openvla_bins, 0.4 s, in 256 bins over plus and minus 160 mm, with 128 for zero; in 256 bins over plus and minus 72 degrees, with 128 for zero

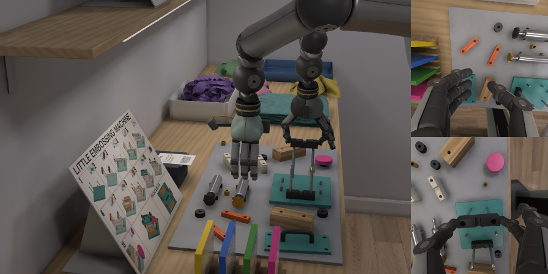R 293 7 1720, 4 86 51, 98 6 -19, 74, tips 0 -49 145, 23 78 145, 0 43 146, -23 79 145. L 101 80 1449, 0 94 35, 19 -34 92, 28, tips 0 24 145, 23 -22 147, 0 -22 147, -23 -22 147. Base. Camera 765, -1 -94 -35

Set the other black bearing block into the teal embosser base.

128 134 131 128 128 128 120 128 128 128 128 128 128 128 128 128 128 128 128 128 128 128 128 128 128 56 128 128 128 128 128 128 128 128 128 128 128 128 128 128 128
